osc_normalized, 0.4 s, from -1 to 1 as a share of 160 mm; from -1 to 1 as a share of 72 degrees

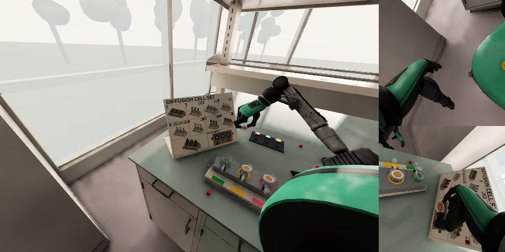R 398 -537 1027, 11 -9 -99, 39 92 -4, 16, tips 17 25 107, 17 67 109, 6 44 64, -10 42 58, -22 41 53. L 131 312 419, -13 16 -98, -99 7 14, 96, tips 15 12 123, 21 -106 124, 4 -106 125, -13 -107 122, -28 -104 102. Base. Head -32 28. Camera 122 -49 1343, 70 -47 -54, -53 -85 5

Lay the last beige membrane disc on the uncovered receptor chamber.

[-0.199, 0.478, -0.125, 0.024, 0.034, 0.230, 0.98, 0.000, 0.000, 0.000, 0.000, 0.000, 0.000, 0.000, 0.000, 0.000, 0.000, 0.000, 0.000, 0.000, 0.000, 0.000, 0.000, 0.000, 0.000, 0.000, 0.000, 0.000, -1.00, 0.000, 0.000, 0.000, 0.000, 0.000, 0.000, 0.000, 0.000, 0.000, 0.000, 0.000, 0.000, 0.000, 0.000, 0.000, 0.000, 0.000, 0.000, 0.000, 0.000]
